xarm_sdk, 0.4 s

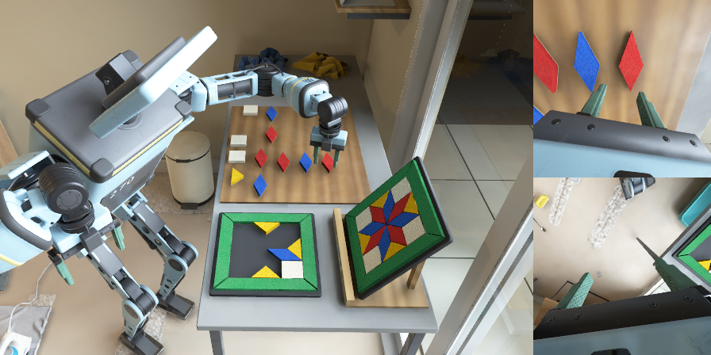R 332 -317 251, 0 0 -100, 20 98 0, 110. L 524 450 56, -1 0 -100, 96 27 -1, 54. Base. Camera 927 -615 988, -38 64 -67, 86 51 0
right.set_servo_cartesian([332.0, -317.1, 251.3, 179.8, 0.0, 168.5])
right.set_gripper_position(850)
left.set_servo_cartesian([523.8, 449.7, 56.4, -179.5, 0.1, 105.7])
left.set_gripper_position(416)
base.move(0.0, 0.0, 0.0)

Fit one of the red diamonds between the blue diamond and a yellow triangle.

right.set_servo_cartesian([332.0, -317.2, 251.0, 179.8, -0.1, 168.5])
left.set_servo_cartesian([517.6, 492.7, 50.1, -179.8, -0.4, 97.4])
base.move(-0.2, 0.1, 0.0)
